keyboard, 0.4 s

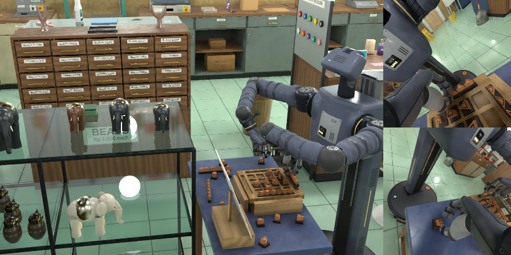R 335 997 1923, 0 100 -1, 79 -1 -62, 22, tips 15 28 125, 24 65 125, 6 66 125, -10 40 66, -21 39 60. L 420 942 1652, 2 100 0, -99 2 -16, 5, tips 15 -35 123, 23 -55 125, 6 -56 125, -10 -43 56, -22 -42 51. Camera 1828, 0 41 91, 100 0 0

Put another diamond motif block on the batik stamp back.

R> f3 w3 L> d1 f4 w1 e1 x5
